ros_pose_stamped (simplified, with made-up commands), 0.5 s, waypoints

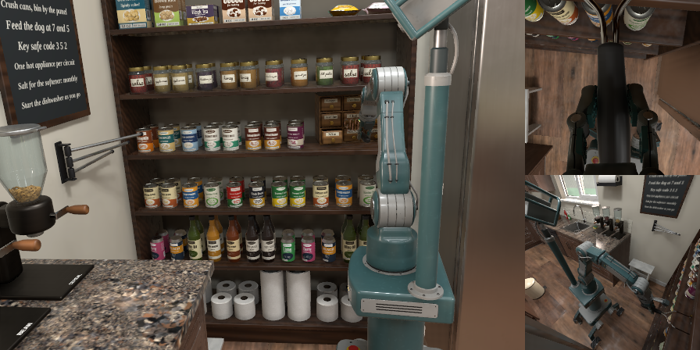R 107 -568 194, 13 -47 -87, -97 -24 -2, 24. Base. Camera 100 1253 565, 23 -93 -28, -97 -22 -5
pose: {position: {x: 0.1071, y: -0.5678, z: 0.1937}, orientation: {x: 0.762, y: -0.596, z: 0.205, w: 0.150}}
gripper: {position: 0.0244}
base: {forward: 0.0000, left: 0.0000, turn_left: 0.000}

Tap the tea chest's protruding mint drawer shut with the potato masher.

pose: {position: {x: 0.1869, y: -0.5495, z: 0.1364}, orientation: {x: 0.762, y: -0.596, z: 0.203, w: 0.150}}
gripper: {position: 0.0000}
base: {forward: 0.0000, left: -0.0003, turn_left: 0.000}
